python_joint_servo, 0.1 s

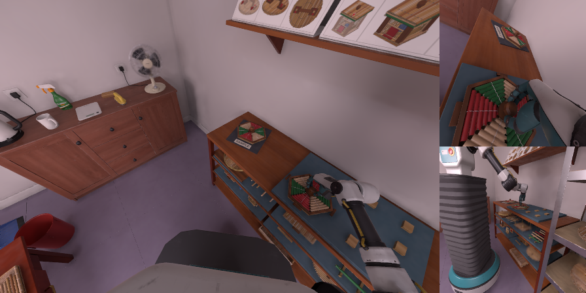R joints -1 39 94 50 -56 -19, 434 -415 869, -1 0 -100, 95 30 -1, 27, tips 14 25 124, 24 67 125, 6 67 125, -10 40 59, -21 40 54. Torso joints 460. Base. Camera 68 3 1559, 65 8 -76, 12 -99 0
arm.servo_j([-0.025, 0.683, 1.637, 0.873, -0.985, -0.323])
arm.gripper.move(0.027)
arm.move_thumb(0.014, 0.025, 0.124)
arm.move_index(0.024, 0.067, 0.125)
arm.move_middle(0.006, 0.067, 0.125)
arm.move_ring(-0.010, 0.040, 0.059)
arm.move_little(-0.021, 0.040, 0.054)
torso.move(0.460)
base.move(0.000, 0.000, 0.000)

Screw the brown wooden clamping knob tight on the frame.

arm.servo_j([-0.069, 0.569, 1.703, 0.446, -0.977, 0.197])
arm.gripper.move(0.012)
arm.move_thumb(0.017, 0.038, 0.121)
arm.move_index(0.023, 0.061, 0.123)
arm.move_middle(0.006, 0.060, 0.122)
arm.move_ring(-0.010, 0.040, 0.058)
arm.move_little(-0.021, 0.041, 0.052)
